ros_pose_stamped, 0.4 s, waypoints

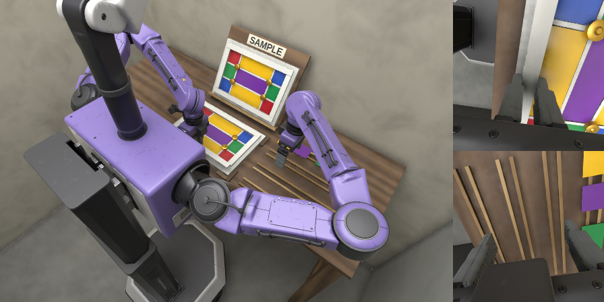R 400 -258 131, 0 0 -100, 100 3 0, 94. L 283 51 51, 0 0 -100, 100 2 0, 19. Base. Camera -131 -449 819, 47 40 -79, 65 -76 0
right_pose: {position: {x: 0.4004, y: -0.2581, z: 0.1314}, orientation: {x: 0.698, y: 0.716, z: 0.001, w: 0.000}}
right_gripper: {position: 0.0940}
left_pose: {position: {x: 0.2827, y: 0.0513, z: 0.0508}, orientation: {x: -0.700, y: -0.715, z: 0.001, w: 0.000}}
left_gripper: {position: 0.0190}
base: {forward: 0.0000, left: 0.0000, turn_left: 0.000}

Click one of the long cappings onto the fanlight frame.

right_pose: {position: {x: 0.4003, y: -0.2583, z: 0.1313}, orientation: {x: 0.698, y: 0.716, z: 0.001, w: 0.000}}
left_pose: {position: {x: 0.2841, y: 0.0525, z: 0.0374}, orientation: {x: -0.697, y: -0.718, z: 0.000, w: 0.000}}
left_gripper: {position: 0.0002}
base: {forward: 0.0001, left: 0.0000, turn_left: 0.000}
